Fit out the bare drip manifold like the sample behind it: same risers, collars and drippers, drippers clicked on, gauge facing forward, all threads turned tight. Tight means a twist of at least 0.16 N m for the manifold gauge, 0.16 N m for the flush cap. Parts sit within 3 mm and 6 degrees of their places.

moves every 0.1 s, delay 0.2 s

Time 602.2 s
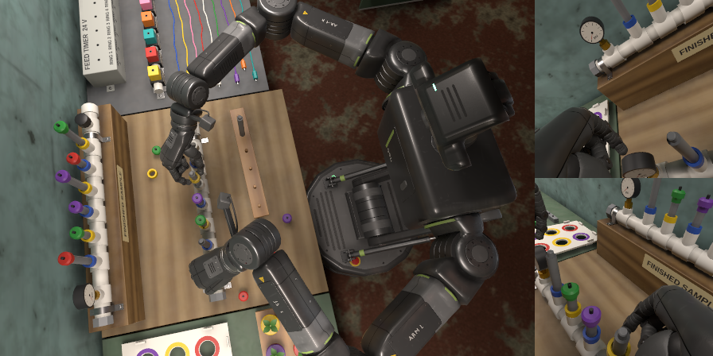C573 R452717313531588464424500435012t515528624i515565625m507544566r490542559l479541553e505682407 L468707257500600500590500543024t515480624i515425626m507457574r490459566l478461559e539676207

R501515500
hold
hold
R501499499
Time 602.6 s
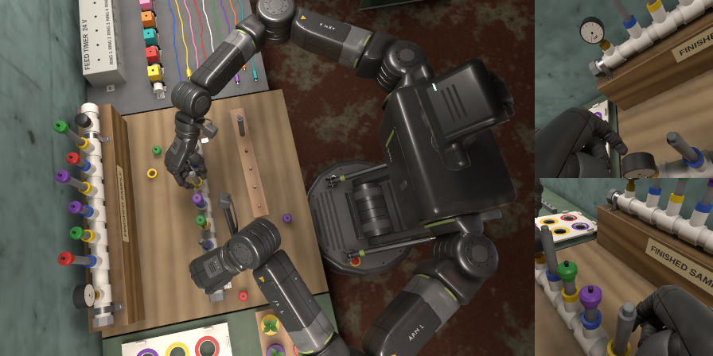C573 R452726313531588464424500435012t515528624i515565625m507544566r490542559l479541553e505686408 L468707257500600500590500543024t515480624i515425626m507457574r490459566l478461559e539676207

hold
hold
hold
hold
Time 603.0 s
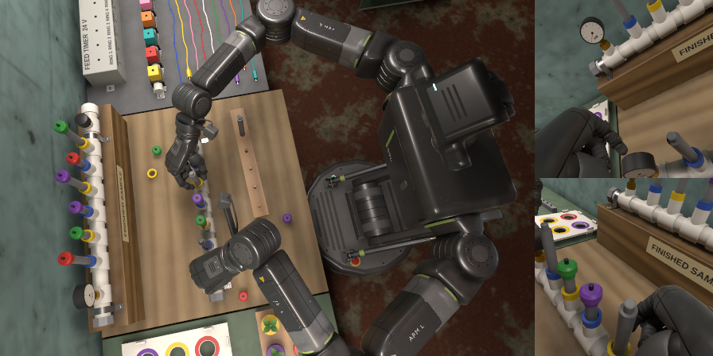C573 R452727313530588464424500435012t515528624i515565625m507544566r490542559l479541553e505687408 L468707257500600500590500543024t515480624i515425626m507457574r490459566l478461559e539676207

Lt500504501i501496501m499500504
Lt500513501i501485501m499498520
Lt500523500i504478500m498477541
Rt501504500r500499501l500500501 Lt500526498i506476498m498445544
Lt500519497i507483497m501443528
Lt500510498m502463508
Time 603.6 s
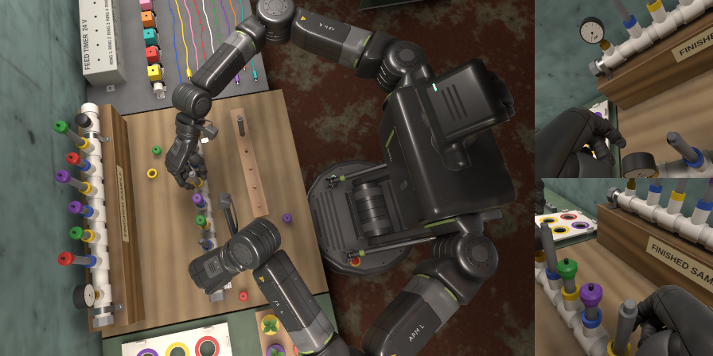C573 R452727313530588464424500435012t515528624i515565625m507544566r490542559l479541553e505687408 L468707257500600500590500543056t515498625i517407627m505446608r490459566l478461559e539676207

Lm502484500
hold
Rt501503499i500497499 L503499500t500493501i501501500m500504500
Rt500501500i500499500 L511502502t500489501i501507500m500511500
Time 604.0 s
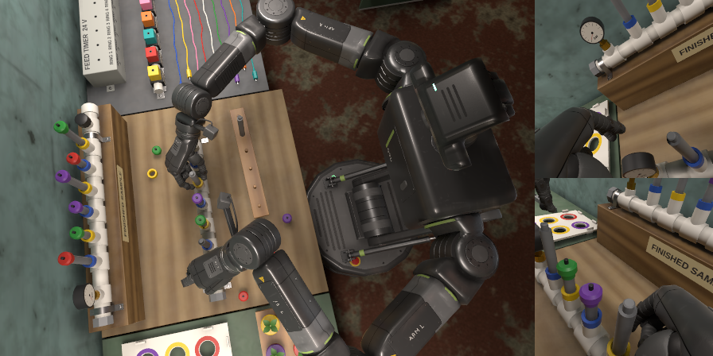C573 R452727313530588464424500435012t516528624i515565625m507544566r490541560l478541554e505687408 L468707257500600500590500543096t515512623i523397625m506397625r490459566l478461559e539676207

R501500500t500499500i500501500 L521506504t500487501i501509500m500512500
Rt500499500i500501500 L533512507t500487500i500507499m500512500
Rt500498500i500502500 L542515509t500488500i500508499m500512500e511506488
Rt500497500i500503500 L547519511t500487500i500510500m500512500e510506490
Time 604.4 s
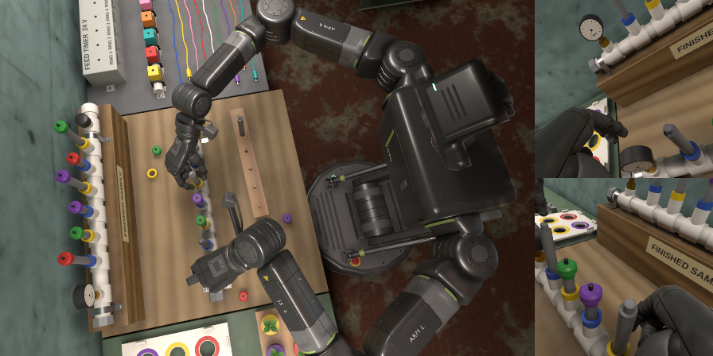C573 R452727313531588464424500435013t516527624i515566625m507544566r490541560l478541554e505687408 L472708258500600500590500543081t515502624i524405626m506405625r490459566l478461559e540677206

Rt500494500i500505500m500500501r500500501l500500501 L548520511t500487500i500512500m500512500e510507490
Rm500499504r500499503l500500502 L546525510i500512500m500505500e508512492
R501498501i500503500m499500506r500498503 L542529509t500498500i500505500m500505500e506514494
R499489504m499500506r500498503l500500502 L535536508t500498500i500505500m500504500
